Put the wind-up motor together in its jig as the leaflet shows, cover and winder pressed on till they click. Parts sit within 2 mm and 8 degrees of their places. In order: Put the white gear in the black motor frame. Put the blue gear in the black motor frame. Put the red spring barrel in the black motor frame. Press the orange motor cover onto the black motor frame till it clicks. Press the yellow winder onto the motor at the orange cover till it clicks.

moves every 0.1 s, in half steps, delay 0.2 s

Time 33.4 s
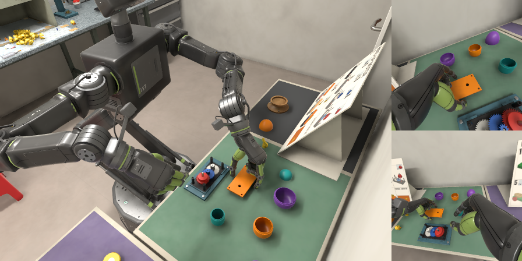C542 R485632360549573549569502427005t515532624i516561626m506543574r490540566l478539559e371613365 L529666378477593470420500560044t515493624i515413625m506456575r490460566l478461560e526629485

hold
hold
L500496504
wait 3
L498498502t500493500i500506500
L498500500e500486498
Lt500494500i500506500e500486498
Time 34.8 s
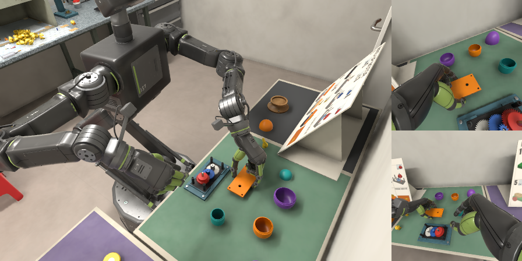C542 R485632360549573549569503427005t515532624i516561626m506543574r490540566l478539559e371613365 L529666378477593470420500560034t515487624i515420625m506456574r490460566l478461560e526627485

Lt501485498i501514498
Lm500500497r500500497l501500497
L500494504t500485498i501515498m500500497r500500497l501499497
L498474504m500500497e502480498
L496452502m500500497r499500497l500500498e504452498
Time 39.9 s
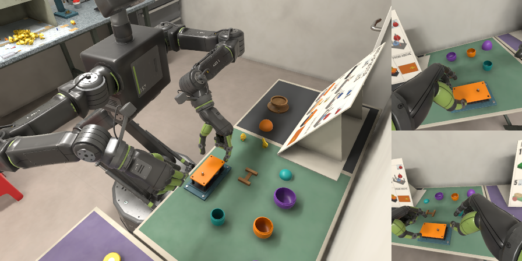C542 R485632360549573549569502427005t515532624i516561626m506543574r490540566l478539559e371613365 L509649390485591463409502542039t515491624i515416625m507456573r490460563l478461558e528607487

L544506552494464500500r500500502e514498525
L544504550494466500500e512500523
L546504550496466502500r500500501
L546502550496464502500
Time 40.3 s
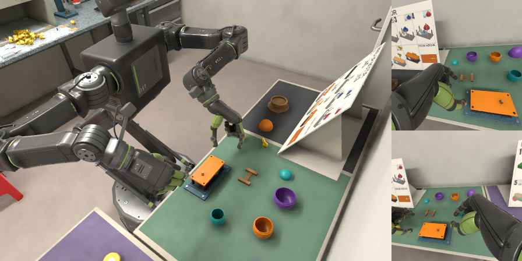C542 R485632360549573549569502427005t515532624i516561626m506543574r490540566l478539559e371613365 L521650402497589454401503512039t515490624i515416625m506456574r490459565l479461560e533607495

L544504550494464500500
L544504550494464500500
L544504550494464500500e508504519
L544504550494464500500e507502517
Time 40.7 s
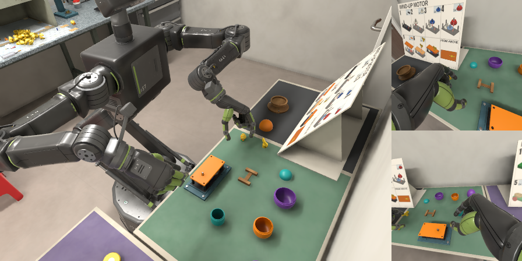C542 R485632360549573549569502427005t515532624i516561626m506543574r490540566l478539559e371613365 L530651412508587452401502488039t515490624i515416625m506456574r490460566l479461560e535608499

L546504550496464500500e508504521
L542504548496466502500e507510517
L537502541496472502500e505504514
L529502533496478500500
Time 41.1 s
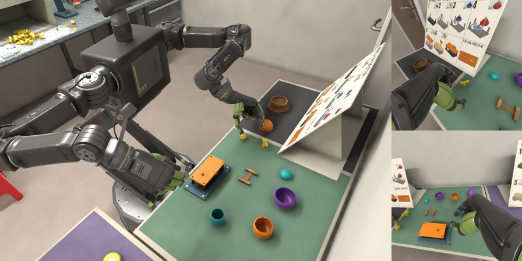C542 R485632360549573549569503427005t515532624i516561626m506543574r490540566l478539559e371613365 L541652422521585452408501461039t515490624i515416625m506456574r490460566l479461560e537609504

L517500517498486500500
hold
hold
hold
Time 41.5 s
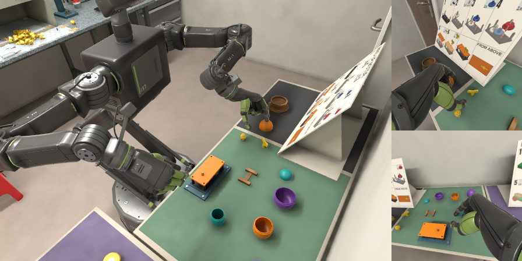C542 R485632360549573549569502427005t515532624i516561626m506543574r490540566l478539559e371613365 L546652428528584453414500449039t515490624i515416625m506456574r490460566l479461560e538611507

L507510489t500494500i500506500
L514522471500502498500t500488500i500512500
L520534457t500488500i500512500
L522538454498502498500t500490500i500512500
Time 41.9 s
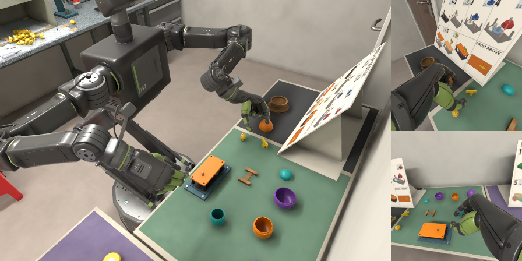C542 R485632360549573549569502427005t515532624i516561626m506543574r490540566l478539559e371613365 L548655424528584454414500449031t515485624i515422625m506456574r490460566l479461560e537612504

L515538469t500491500i500510500
L507532489t500492500i500505500
L502518500t500502500i500501500
Lt500498499i501506499m500500499l500500499
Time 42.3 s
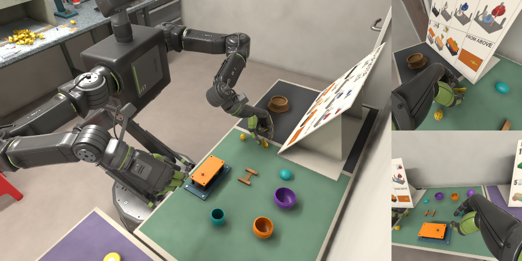C542 R485632359549573549569503427005t515532624i516561626m506543574r490540566l478539559e371613365 L551663417528584453414501450014t515475624i515434625m507456574r490460566l479461560e535616500

Lt500497500i500502500m500500501
Lt500495499i500504499m499500500
Lt500499501i500502501m500500501
L498498502t499497500i500504500l500500501
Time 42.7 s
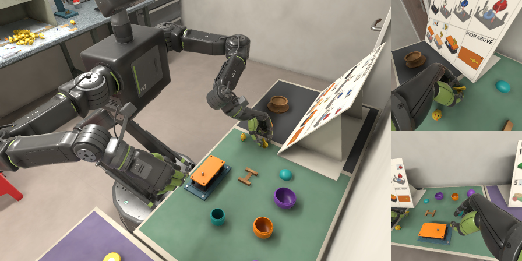C542 R485632360549573549569502427005t515532624i516561626m506543574r490540566l478539559e371613365 L551664417528584453414501450009t515472624i516438625m507456574r490460566l479461559e535618499

hold
Lt500496500i501506500
Lt500496500
Li500505500
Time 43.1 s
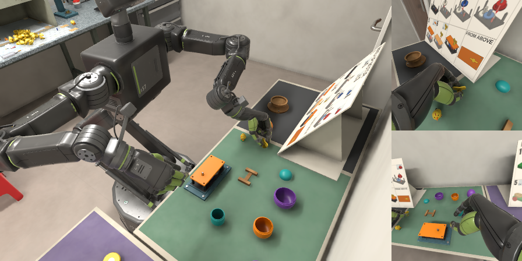C542 R485632360549573549569502427005t515532624i516561626m506543574r490540566l478539559e371613365 L551664417528584453414501450005t515469624i516441625m507456574r490460566l479461560e535618499

Lt500496500i500506499
Lt500496500
Lt500496500
Lt500498499l500500499
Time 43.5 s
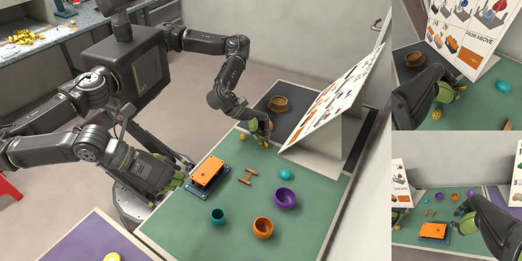C542 R485632360549573549569502427005t515532624i516561626m506543574r490540566l478539559e371613365 L551664417528584453414501450000t515464624i516448625m507456574r490460566l479461560e535618499

Lt501494498i501507498m500500498r500500498l500500498
Lt501490496i502511495m500500497r500500497l501500497
Lm500500497
Lt501489497i502511496m500500497r500500497l501499497
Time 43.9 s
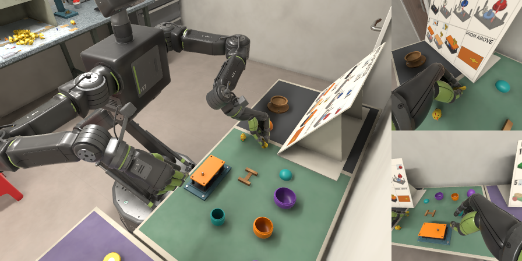C542 R485632360549573549569502427005t515532624i516561626m506543574r490540566l478539559e371613365 L551664417528584453414501450000t515464624i517448625m507456573r490460565l479461559e535618499

Lt501489497m500500497r499500497
Lm500500497l500500498
Lm500500497r500500497l500500498
L500496502
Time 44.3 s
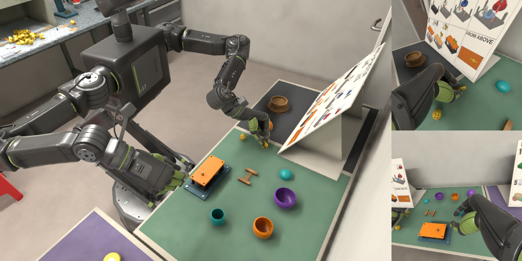C542 R485632360549573549569502427005t515532624i516561626m506543574r490540566l478539559e371613365 L551664417528584453414501450000t515463624i517449625m507456569r490460561l479460555e535618499

L500480502500504500500m500500497r500499497l500499498e502482502
L500458502500508500500
L496436500500518500500m500500497l500499498
L488424495500528502500
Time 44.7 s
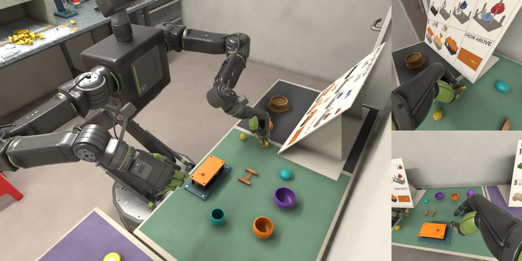C542 R485632360549573549569503427005t515532624i516561626m506543574r490540566l478539559e371613365 L551662417527584452413501452000t515463624i517449625m507456566r490459558l479460553e535616500

L471430482500532502500m500499498r500499499l500499499
L451450466500534500500e495468494
L438472455498534500500
L432488450498534500500r500499499
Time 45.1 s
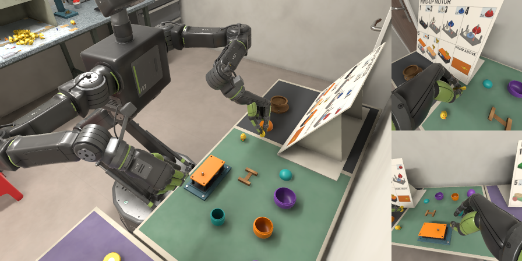C542 R485632360549573549569503427005t515532624i516561626m506543574r490540566l478539559e371613365 L544646412514584447403500474000t515463624i517449625m507455563r490458557l478459551e536607503

L432494450500534500500
L432494450500534500500e487500469
L432496450498534502500e485494469
L432496450498534502500
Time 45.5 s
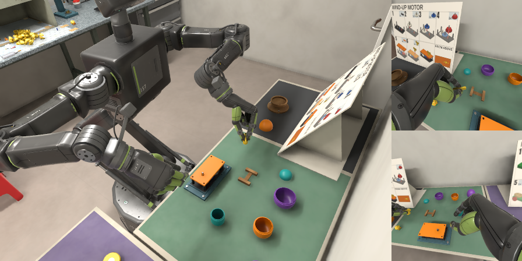C542 R485632360549573549569502427005t515532624i516561626m506543574r490540566l478539559e371613365 L531645402502584446400500497000t515463624i517449625m507455563r490457556l478458551e534607498

L432496450500534500500
L430494450500534500500
L434500452498532502500
L440506455498530502500e479506466
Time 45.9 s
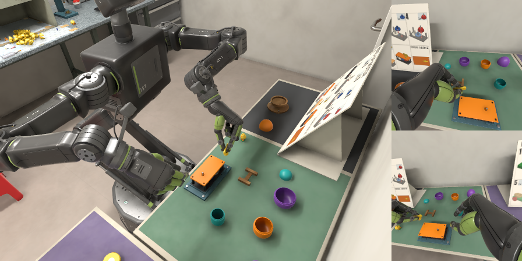C542 R485632360549573549569502427005t515532624i516561626m506543574r490540566l478539559e371613365 L515644390487584447403499523000t515463624i517449625m507455563r490457556l478458551e531607491

L458514470498524500500
L479520486498514500500
L494516498500506500500
L500506502500502500500
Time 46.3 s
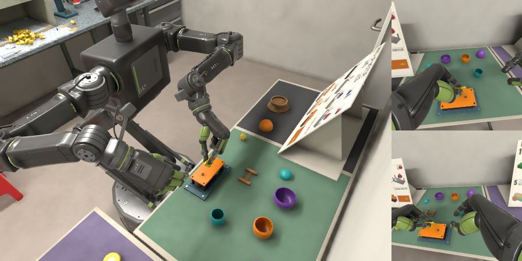C542 R485632359549573549569502427005t515532624i516561626m506543574r490540566l478539559e371613365 L503647381476583450409499542000t515463624i517449625m507455563r490457556l478458551e527609485

hold
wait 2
L496498502
L492498499
L490498495
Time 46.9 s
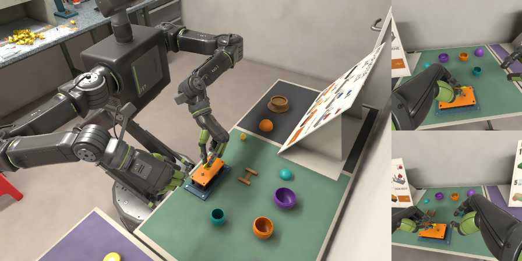C542 R485632360549573549569502427005t515532624i516561626m506543574r490540566l478539559e371613365 L503649381475583451410499543000t515463624i517449625m507455563r490457556l478458551e527610485

L490500495
L490500497
L490500497
L492500497
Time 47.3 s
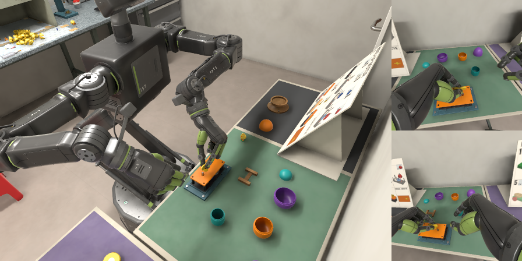C542 R485632360549573549569502427005t515532624i516561626m506543574r490540566l478539559e371613365 L501649380475583451410499543000t515463624i517449625m507455563r490457556l478458551e525611483

L494502500t503489497
L496506500
L498508502
L500508502
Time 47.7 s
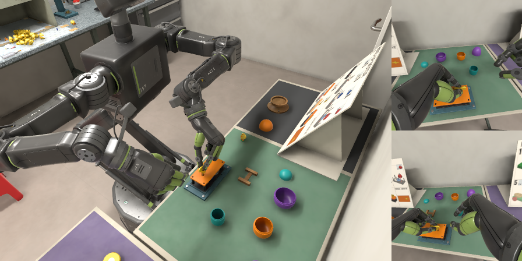C542 R485632360549573549569502427005t515532624i516561626m506543574r490540566l478539559e371613365 L499650379475583451410499543000t515463624i517449625m507455563r490457556l478458551e525611482

L500508502
L500506502
L500504504
L500504504
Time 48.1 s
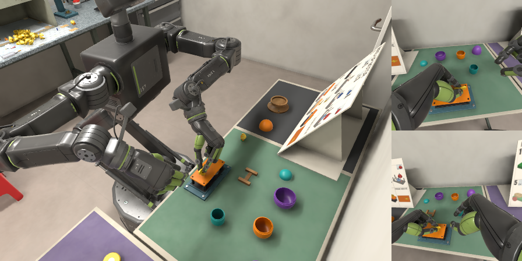C542 R485632360549573549569502427005t515532624i516561626m506543574r490540566l478539559e371613365 L499652379475583451410499543000t516463624i517449625m507455563r490457556l478458551e525612482

L500504502
L500504502
Lt501489496
hold
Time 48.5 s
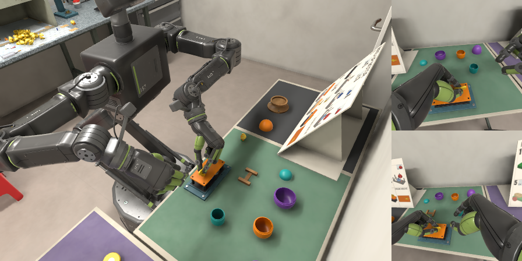C542 R485632360549573549569502427005t515532624i516561626m506543574r490540566l478539559e371613365 L499653379475583450410499543000t516463624i517449625m507455563r490457556l478458551e525613482

hold
Lt500494498i501506498
L500500502t500499500i500501500
Lt500502500i500498500
Lt500504500i499496500
Lt500509500i499488500m500501502r500501502l500501501
L500496502t499522499i498473499m500501506r500501504
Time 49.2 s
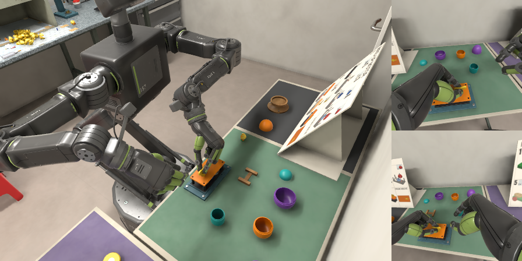C542 R485632360549573549569502427005t515532624i516561626m506543574r490540566l478539559e371613365 L499653379475583450410499543000t516464624i517448626m507455563r490457556l478458551e525613482

L500480502t499519500i498470497m500502507l501502505
L500460502t499509500i499481497m500500505r500501506l500500504
L497436508i500497500m500500505l500501503e498460502
L495420516t500497500i500504501r500501505l500500502e498444506
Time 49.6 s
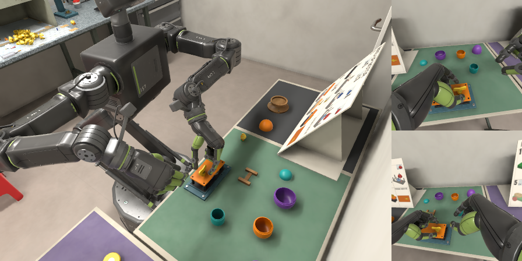C542 R485632360549573549569502427005t515532624i516561626m506543574r490540566l478539559e371613365 L499652379475583451410499543025t515482624i515426625m507457568r490458559l478460553e525612482

L491420537i500505502m500500503r500500502e504428522
L485432559r500500502l501500502e511432537
L482448573
L482464573l500500502
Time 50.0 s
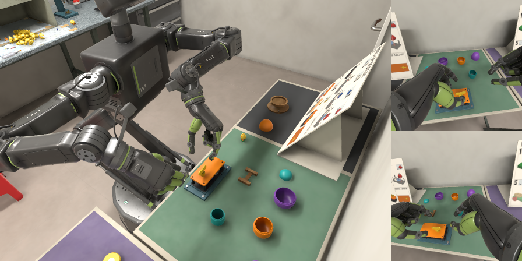C542 R485632360549573549569503427005t515532624i516561626m506543574r490540566l478539559e371613365 L498637383475583450410499543027t515482624i515423625m507457573r490460565l478460557e525601485

L485476557
L491486539
L494492522
hold
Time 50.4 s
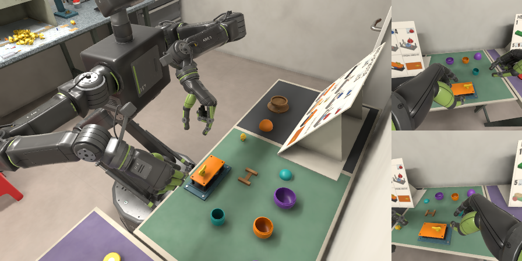C542 R485632360549573549569502427005t515532624i516561626m506543574r490540566l478539559e371613365 L495628397476583450410499543026t515482624i515425626m507457574r490459566l478460559e529594494

hold
hold
hold
hold
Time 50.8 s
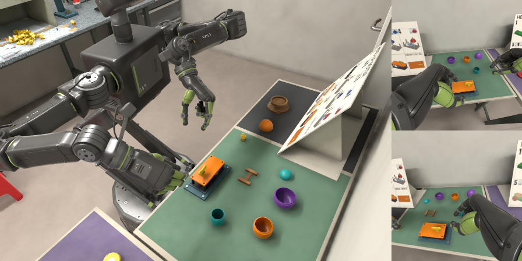C542 R485632360549573549569502427005t515532624i516561626m506543574r490540566l478539559e371613365 L494627399476583450410499543026t515482624i515425626m507457574r490459566l478460559e530593495

hold
hold
hold
hold
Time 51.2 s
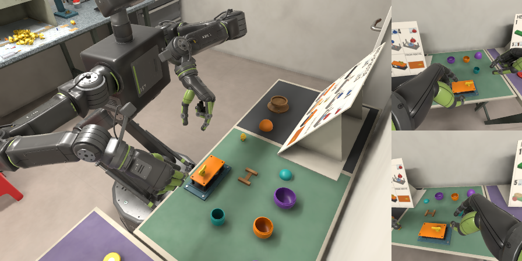C542 R485632360549573549569502427005t515532624i516561626m506543574r490540566l478539559e371613365 L494627399475583451410499543026t515482624i515425626m507457574r490459566l478460559e530593495

hold
hold
hold
hold
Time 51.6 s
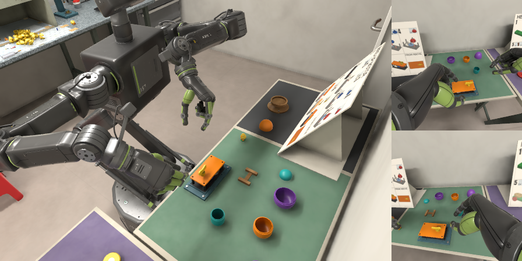C542 R485632360549573549569502427005t515532624i516561626m506543574r490540566l478539559e371613365 L494627399475583451410499543026t515482624i515425626m507457574r490459566l478460559e530593495

done
